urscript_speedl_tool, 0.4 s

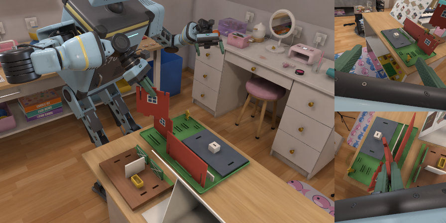R -33 515 858, 61 77 -21, -33 1 -95, 6. L 237 528 1291, 9 31 -95, -99 9 -7, 110. Base. Camera 1551, 2 57 82, 100 -4 0

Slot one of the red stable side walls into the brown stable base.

speedl(in_tool([-0.011, 0.087, -0.041, 0.45, 0.00, -0.55]), a=5) # right
rq_move(255) # right
speedl(in_tool([0.000, 0.000, 0.000, 0.00, 0.00, 0.00]), a=5) # left
rq_move(0) # left
set_base([0.000, 0.000, 0.000])
